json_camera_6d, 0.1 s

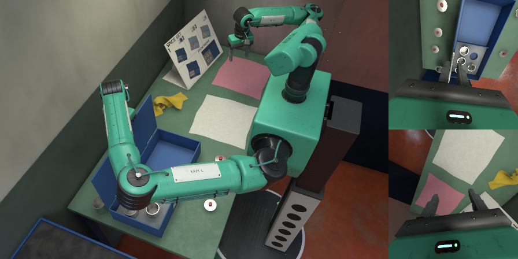R 216 -353 1497, 2 63 78, -95 25 -18, 73. L -271 1 1195, 0 62 78, 93 29 -23, 17. Base. Camera 2135, -1 -62 -78
{"right": {"position": [0.216, -0.353, 1.497], "rotation": [0.312, 0.736, -0.601, -0.950, 0.252, -0.184], "gripper": 0.073}, "left": {"position": [-0.271, 0.001, 1.195], "rotation": [0.369, -0.729, 0.577, 0.929, 0.289, -0.230], "gripper": 0.017}, "base": [0.000, 0.000, 0.000]}

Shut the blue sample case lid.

{"right": {"position": [0.216, -0.353, 1.497], "rotation": [0.312, 0.737, -0.600, -0.950, 0.253, -0.184], "gripper": 0.073}, "left": {"position": [-0.246, 0.010, 1.190], "rotation": [0.370, -0.728, 0.577, 0.929, 0.289, -0.231], "gripper": 0.017}, "base": [0.000, 0.000, 0.000]}
